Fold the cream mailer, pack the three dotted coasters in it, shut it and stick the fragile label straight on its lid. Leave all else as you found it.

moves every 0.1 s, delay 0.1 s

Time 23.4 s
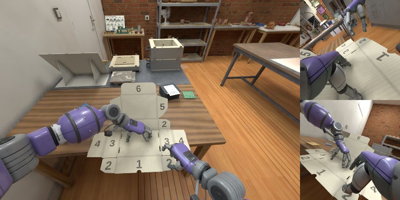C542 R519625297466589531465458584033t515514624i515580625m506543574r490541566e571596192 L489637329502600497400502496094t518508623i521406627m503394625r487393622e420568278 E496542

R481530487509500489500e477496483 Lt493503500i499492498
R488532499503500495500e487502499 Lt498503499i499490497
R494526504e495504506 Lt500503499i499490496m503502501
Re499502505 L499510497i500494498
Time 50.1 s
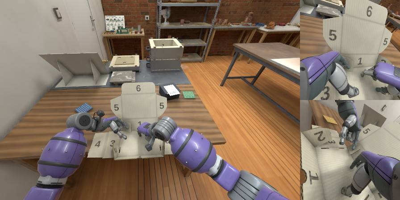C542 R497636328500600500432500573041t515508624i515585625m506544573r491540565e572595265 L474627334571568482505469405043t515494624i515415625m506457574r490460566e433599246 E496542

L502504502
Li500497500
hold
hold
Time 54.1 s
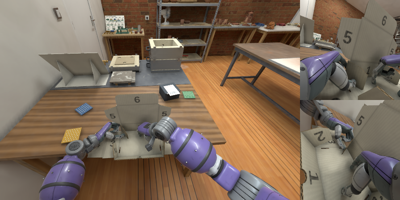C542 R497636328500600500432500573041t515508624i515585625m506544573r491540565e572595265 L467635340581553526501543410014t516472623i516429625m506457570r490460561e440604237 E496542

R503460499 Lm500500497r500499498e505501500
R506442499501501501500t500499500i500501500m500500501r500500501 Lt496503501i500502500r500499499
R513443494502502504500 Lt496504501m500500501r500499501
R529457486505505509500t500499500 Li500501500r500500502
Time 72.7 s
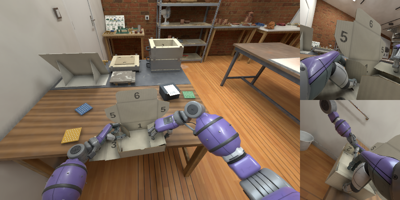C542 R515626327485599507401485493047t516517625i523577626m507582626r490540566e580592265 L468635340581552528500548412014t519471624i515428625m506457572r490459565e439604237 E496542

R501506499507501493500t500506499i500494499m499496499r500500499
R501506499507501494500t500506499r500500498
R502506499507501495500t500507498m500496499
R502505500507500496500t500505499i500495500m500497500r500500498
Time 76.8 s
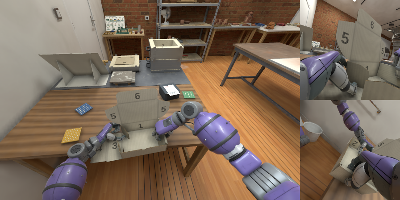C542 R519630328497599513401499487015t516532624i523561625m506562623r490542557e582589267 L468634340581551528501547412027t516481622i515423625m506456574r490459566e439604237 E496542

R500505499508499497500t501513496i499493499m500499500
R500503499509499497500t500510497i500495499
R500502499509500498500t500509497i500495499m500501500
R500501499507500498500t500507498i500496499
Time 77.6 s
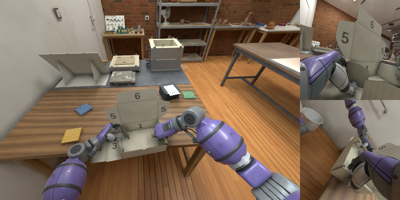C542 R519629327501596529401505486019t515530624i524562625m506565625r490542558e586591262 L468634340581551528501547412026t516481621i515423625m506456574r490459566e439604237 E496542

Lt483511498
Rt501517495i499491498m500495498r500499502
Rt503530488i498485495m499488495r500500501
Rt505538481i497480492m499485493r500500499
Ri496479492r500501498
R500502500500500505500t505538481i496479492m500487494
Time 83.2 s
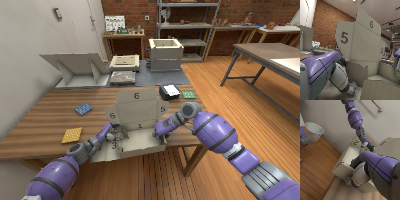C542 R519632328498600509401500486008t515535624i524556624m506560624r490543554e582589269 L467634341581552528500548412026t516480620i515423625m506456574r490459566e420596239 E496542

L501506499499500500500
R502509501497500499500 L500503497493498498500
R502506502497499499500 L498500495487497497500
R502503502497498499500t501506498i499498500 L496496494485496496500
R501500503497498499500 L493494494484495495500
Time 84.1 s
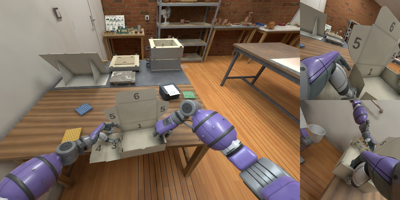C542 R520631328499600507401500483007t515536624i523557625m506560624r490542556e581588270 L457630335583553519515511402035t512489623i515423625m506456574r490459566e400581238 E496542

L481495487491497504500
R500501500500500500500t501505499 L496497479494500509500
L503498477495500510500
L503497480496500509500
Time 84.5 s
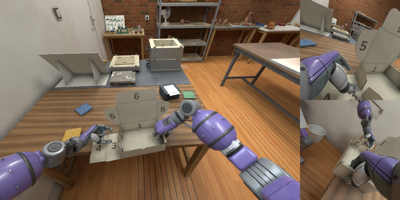C542 R520631328499600507401500483007t515536624i523557625m506559624r490542556e581588270 L453628328577562515518503402030t515484624i515423625m506456574r490459566e389564240 E496542

Ri499495499 L501499482496500508500
Rt500505499 L500500483496500508500
Rm500499500 L500501488
L500502495498501502500
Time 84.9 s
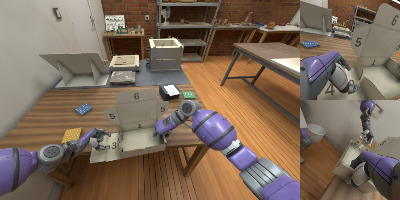C542 R520631328499600507401500483007t515536624i523557626m506559624r490542556e581588270 L453628321570570513518501402030t515484624i515423625m506456574r490459566e385551245 E496542

hold
Rt500506498i500494498m500499500
hold
hold
hold
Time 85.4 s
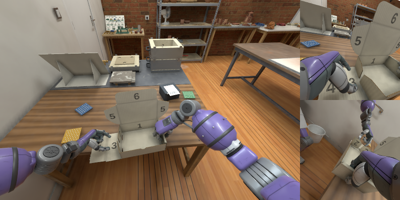C542 R520631328499600507401500483006t515536624i524556626m506558624r490542556e581588270 L453628321570571512517499402030t515484624i515423625m506456574r490459566e385550246 E496542

L500500499
hold
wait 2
Rt500503499i499497499 L494491489509503507500e494492489
Rt500501500i500499500 L487480478517506514500e488486473
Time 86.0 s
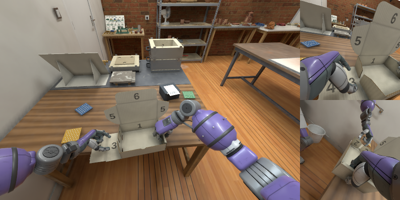C542 R520631328499600507401500483006t515536624i524556626m506558624r490542556e581588270 L453628320569572513517501401030t515484624i515423625m506456574r490459566e384549244 E496542

R500500499t500499500i500501500m500501500 L485476473520506515500e487485465
Rt500498500i500502500m500502500 L486479472521507515500
R500500500t500498500i500502500m500503500 L489487469521508515500
R500498501t500497500i500503500m500504500 L492497466520508514500
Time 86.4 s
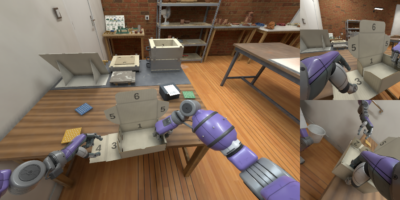C542 R520631328499600507401500483010t515534624i524558626m506560624r490542556e581588270 L445619309553579530503533406030t515484624i515423625m506456574r490459566e379543230 E496542

R500493502500499500500t500493500i500510500m500509501r500499502 L496512460520509513500
R500486503t500488500i500514500m500514501r500499505 L499525455520511512500
R501478503500499500500t500489500i499512500m500511501r500499505 L501532454519511511500
R501472501m500505500r500499506 L502532457517511509500
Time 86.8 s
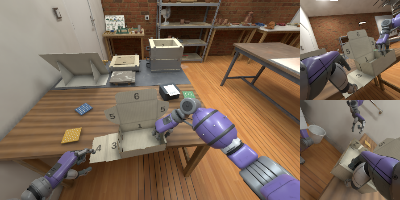C542 R520627329499600507402500482030t514525624i524570626m506571625r490541560e581586272 L443625292543577547482558421030t515484624i515423625m506456574r490459566e380546226 E496542

R500469500r500499505 L502520473510507505500
R498470500499502500500 L501507491
R492474501499510500500
R485480503499518500500
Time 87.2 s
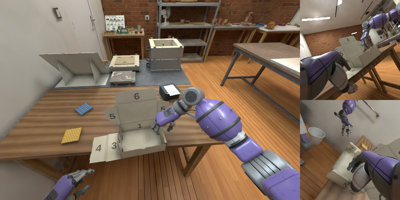C542 R519614329499600507401500485038t514520624i523574626m506574625r490540565e582583275 L444631283542573553472566431030t515484624i515423625m506456574r490459566e381550226 E496542

R480490503498524501500
R477497503497529501500 L500500500
R476501504497530501500
R476502504498530501500
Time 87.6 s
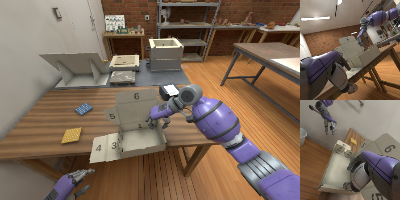C542 R510610330501600503402500522038t514520624i523574626m506574625r490540566e578587273 L444631283542574553472566430030t515484624i515423625m506456574r490459566e381550226 E496542

R476504503498530501500
R478510503498528501500
R484530502499519500500
R493549501500508500500
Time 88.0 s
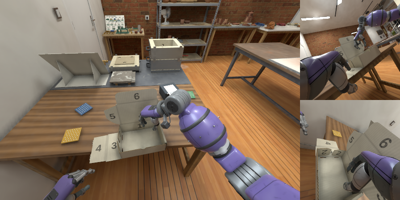C542 R501613332500600500420500560038t514520624i523574626m506574625r490540566e569593270 L444631283542574553472566430030t515484624i515423625m506456574r490459566e381550226 E496542

R499553500
R501547500
R500534499
R500522499
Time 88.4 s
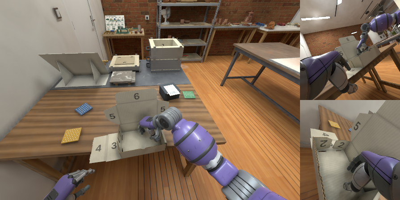C542 R500634332500600500422500563038t514520624i523574626m506574625r490540566e568596263 L444631283542574553472566430030t515484624i515423625m506456574r490459566e381550226 E496542

R501511500
Rt501500500
Rt501500500
hold
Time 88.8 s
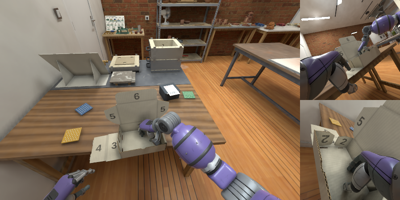C542 R499636332500600500422499563039t515519624i523572625m506574625r490540566e568597264 L444632283542574553472566430030t515484624i515423625m506456574r490459566e381550227 E496542

Ri500502500
Rt501501501
Ri500503500
hold
L499500502
Ri501501500
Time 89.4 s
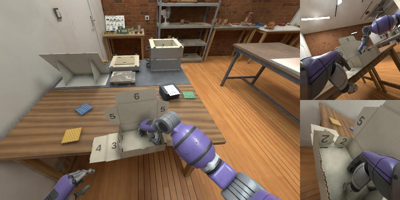C542 R500636332500600500422500563039t515520624i524574625m506574625r490540566e568597264 L444631283542574553472566430030t515484624i515423625m506456574r490459566e381550227 E496542

L500500501
hold
Lt500501500i500498500
Lt500507501i501491501m499500511
Lt500516501i505481501m499491532
Lt500523499i506480500m499463547
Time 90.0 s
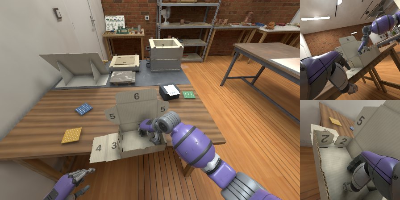C542 R500636333500600500422500563039t515520625i524574625m506574625r490540566e568596264 L444631283542574553472566430042t515491625i517413627m505456588r490459566e381550227 E496542

Ri499500500 Lt500521498i505485499m500440538
Li504490498m501455519
Lm501472502
Li502497499m501489499
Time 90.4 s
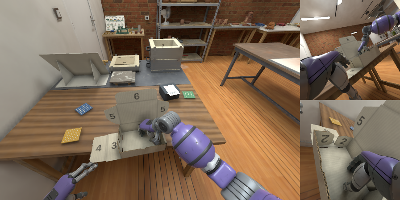C542 R500636333500600500422500563039t515520625i524574625m506574625r490540566e568596264 L444631283542574553472566430096t515512623i523395625m506401626r490459566e381550227 E496542

Ri500499500
hold
hold
Ri500499501 L499518500503494499500e507519511
Rt500501500 L497543499508487497500e521549520
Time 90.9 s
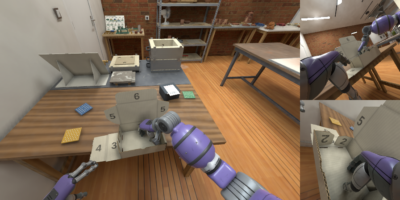C542 R499636333500600500422500563039t515520625i524574625m506574625r490540566e568597264 L444632283541573554473567431096t515512623i524396625m506394626r490459566e382553229 E496542

L498554500508487497500e529558518
Rt500501500 L499551502504493498500e529548511
L498544508e525536510
L497534515
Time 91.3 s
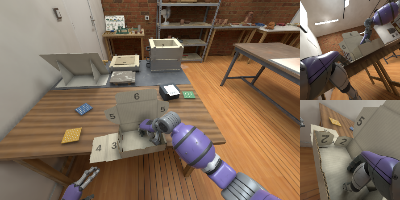C542 R499636333500600500422499563039t515519625i523573626m506574625r490540566e568597264 L442653284536566566485574434096t515512623i524396625m506394626r490459566e394574235 E496542

L496520523
Ri500500499 L495506528
L496494523
L497483514
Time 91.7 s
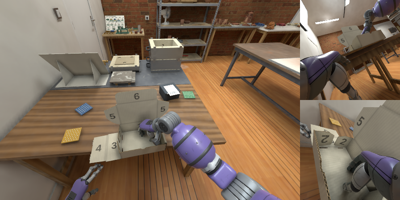C542 R499636333500600500422500563039t515520624i523574625m506574625r490540566e568597264 L441660294536566566485574434096t515512623i524396625m506394626r490459566e397577238 E496542

Rt500501500 L497475506
L497471503e483476498
L499470501
L500469502500501501500
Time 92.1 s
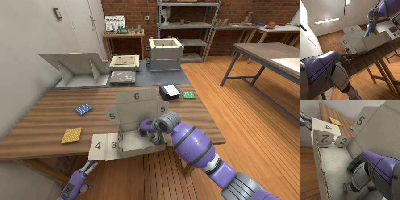C542 R500636333500600500422500563039t515520624i523573625m506574625r490540566e568597264 L440649296535567566485573434096t515512623i524396625m506394626r490459566e390568237 E496542

Ri500501501m500500501 L504470503500502501500m500499499
L508471504500503501500
L512472505501504502500
L515473506501505502500
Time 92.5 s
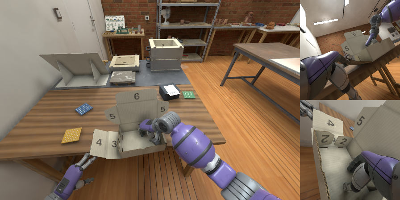C542 R499636333500600500422500563038t515519624i523573625m506573625r490540566e568597264 L442636297536568564482573434096t515512623i523397625m506394625r490459566e385558234 E496542

Ri501502500 L518476507500505502500i501496498
Rt500502500m500501500 L520479508500505502500i501495498
L523482508501506502500i501494498e499494506
L525486509501507503500i501493497
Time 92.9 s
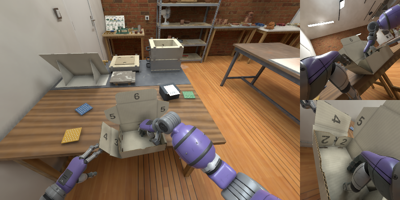C542 R500636333500600500422500563039t515520624i524573625m506574625r490540566e568597264 L450626300538569562474572436096t515512623i523398626m506393625r490459566e383554234 E496542

L528490510501508505500i501493497
L529493512501510506500i501495498
L520497509501508505500
Rt499502501 L508499504
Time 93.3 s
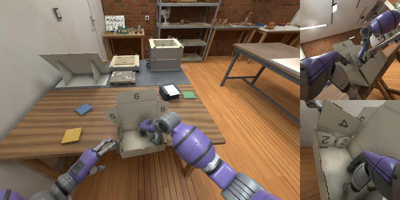C542 R500636333500600500422500563039t515520624i524574625m506574625r490540566e568597264 L462622304541571558461571441096t515512623i523395624m506393625r490459566e384555239 E496542

Li502495498
hold
Lt500499501i502499500m500502501
Rt500501500i499499500 L501500502499502501500t500494501i501508501m500508500
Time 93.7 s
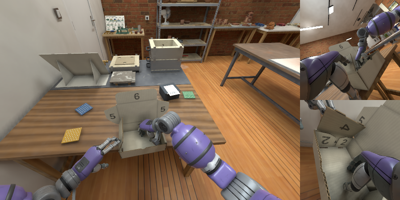C542 R500636333500600500422500563039t515520625i524574625m506574625r490540566e568597264 L463622304541571558460571442096t515512623i523392623m506393625r490459566e384555239 E496542

L502499504499505501500t500489501i500513502m500513500
L504498508498510502500t500485501i500515502m500512500
L506497511496514503500t500487500i501515501m500513500
L506497512495514504500t500488500i501514500m500512500
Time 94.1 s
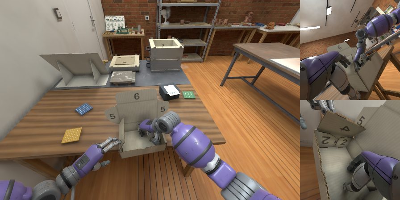C542 R499636333500600500422500563039t515520625i524574625m506574625r490540566e568597264 L464620306545572552453569445079t515499624i523403625m506407625r490459566e384552241 E496542

L506499510496513505500t500494500i501513500m500505500
Rt500501500 L506501509496512505500t500495500i500506500m500505500
L506502509495511505500i500502501m500501500
L505503510495511505500t501489499i500504500m500505499r500500499
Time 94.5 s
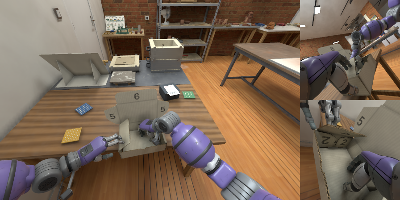C542 R499636333500600500422500563039t515520625i524574625m506574625r490540566e568597264 L467620310549578538438562452059t515490624i523415625m506416625r490459566e385548248 E496542

L505504510496511506500t501480498i500509500m500509499r500500497e508486527
Rt501501500 L505504510496511507500t500502500i500502500m500501500r500501500e510483530
L505504509495510508500m500497501r500500502e511483528
Ri500499500 L504504509495510510500i500499500e513481528
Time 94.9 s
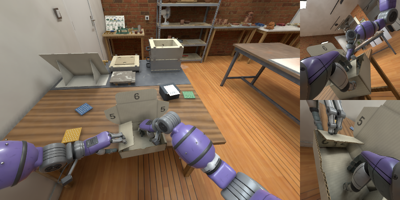C542 R499636332500600500422500563039t515520624i524574625m506574625r490540566e568597264 L469621313547585525426553460046t515480624i523419625m506421624r490460564e389542259 E496542

L504504509495510510500r500500501e515481528
L504505508495510510500m500498501e516483526
L504505508495509511500m500498501e517482525
L502504507496508511500e519481525
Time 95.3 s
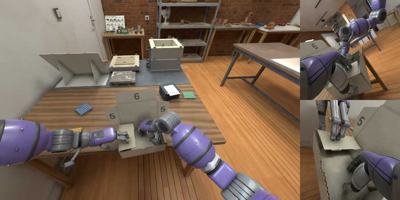C542 R499636333500600500422500563039t515520624i524574625m506574625r490540566e568597264 L470623315537592513414539468056t515489624i524418625m506418625r490460566e396534270 E496542

Rt501502500 L501504506496508511500e520481523
L500503505497506509500e515487516
Le507494507
Lm500501500
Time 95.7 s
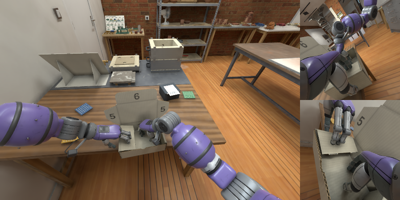C542 R499636332500600500422500563039t515520624i524574625m506574625r490540566e568597264 L470624317525597506406526476057t515489624i524418625m506416626r490460566e401529277 E496542

hold
Lm500502500
Rm501500500 L501502501t500495500i500505500m500501500
L501502502
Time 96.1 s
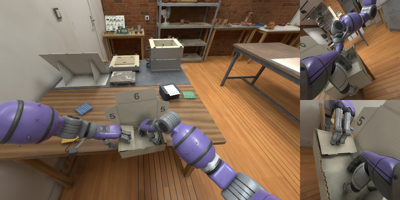C542 R499636332500600500422500563039t515520624i524574625m506574625r490540566e568597264 L470624317525597506406526476057t515489624i524418625m507416626r490460566e401529277 E496542

L503503503500500502500t500495500i500505500
L505504505500500505500t500496500i500499500
L505504506500499507500t500496500e508497507
Rm499500500 L503505505502499506500m500499500e503500503
